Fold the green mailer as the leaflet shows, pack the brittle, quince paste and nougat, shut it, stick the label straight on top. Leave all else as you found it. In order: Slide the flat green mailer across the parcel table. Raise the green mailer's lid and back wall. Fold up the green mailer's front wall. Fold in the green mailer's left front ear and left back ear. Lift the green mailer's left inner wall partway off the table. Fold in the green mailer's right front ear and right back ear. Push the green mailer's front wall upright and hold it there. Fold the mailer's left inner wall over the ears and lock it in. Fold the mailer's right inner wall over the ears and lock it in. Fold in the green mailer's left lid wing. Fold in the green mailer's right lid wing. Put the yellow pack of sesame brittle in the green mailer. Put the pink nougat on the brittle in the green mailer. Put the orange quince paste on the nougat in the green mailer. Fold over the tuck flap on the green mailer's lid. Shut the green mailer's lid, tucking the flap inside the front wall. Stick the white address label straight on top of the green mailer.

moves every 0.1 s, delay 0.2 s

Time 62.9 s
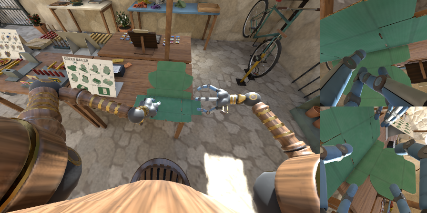C556 R569647367412538530500438578120t500430679i570500679m500570679r431500679e656624245 L488663365526568569409541494000t500472661i532495690m499464690r468497690e371588333

Lm500502499
L499500500m500501500
Lm500501500
Lm500499500
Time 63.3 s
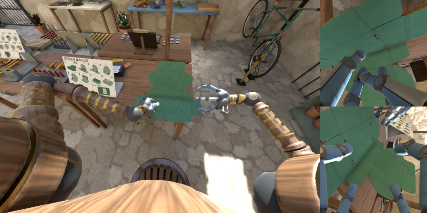C556 R569647367412538529499437578120t500430679i570500679m500570679r431500679e656624245 L487662365526569567407536499000t500473661i532495690m499465690r468497690e371583334

R500500499 Lm500502500
hold
hold
Lm500504499
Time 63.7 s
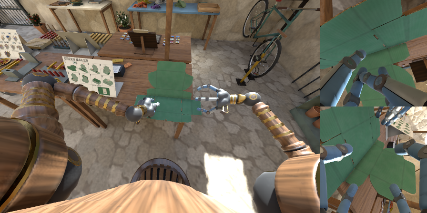C556 R570647367412538529499437578120t500430679i570500679m500570679r431500679e656624245 L487662365525569567407536499000t500472661i532495690m499463690r468497690e371583334

Lm500505499
hold
Rt500505502i498500501m500498501r501500501
Rt500527506i490502506m500490506r510501506
Rt500555502i477503510m499477510r523502510
Rt500576489i469505509m499469510r531503509
Rt500573476i469504505m499469505r531503505 Lt500499499m500503499
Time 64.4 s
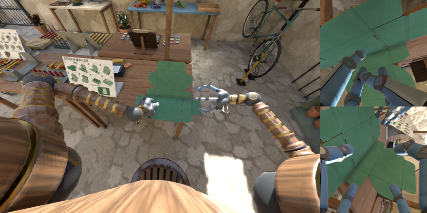C556 R570647367412538529499437578111t500437681i568500681m500568680r432500680e656624245 L487662365525569567407536499000t500473661i532495690m499464690r468497690e371583334

hold
Rm500488499
Rt500508494 Lm500502500
hold
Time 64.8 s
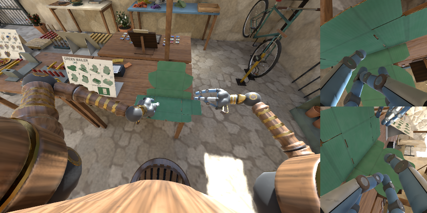C556 R570647367412538529499437578000t500522665i537505690m499537690r463503690e656624245 L487662365525569567407536499000t500473661i532495690m499465690r468497690e371583334

R492500502496501500500 L500499498500502502500m500502500
R480502508490504500500t500504497e506487519 L501498497501505506500m500504499
R472503512486506499500 L502496497501506508500t500499499m500504499
R470504513485507499500 L502496497501507508500
